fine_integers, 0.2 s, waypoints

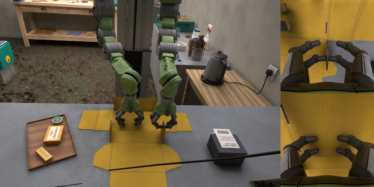R 585 -39 2, 6 1 -100, -1 100 1, 46, tips 19 -31 131, 18 31 131, -18 31 130, -18 -31 130. L 655 116 46, -1 0 -100, -1 100 0, 39, tips 19 30 140, 18 -25 142, -18 -8 126, -18 8 126. Base. Camera 1347 -79 674, -84 9 -54, 7 100 6
58451,-3898,183,-211,30821,168,4597,1852,-3064,13077,1842,3132,13071,-1842,3086,13010,-1842,-3056,13031,65530,11648,4622,170,-31351,-10,3853,1892,2960,13975,1842,-2493,14185,-1842,-811,12608,-1842,785,12593,0,0,0

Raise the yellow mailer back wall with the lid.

58086,-4169,-1899,-179,30795,35,3127,1852,-2964,13377,1842,2501,13508,-1842,3095,13001,-1842,-3110,13117,65438,11684,4639,33,-31428,-3,3861,1888,2951,13976,1842,-2541,14218,-1842,27,11993,-1842,-25,11973,-1,0,-1
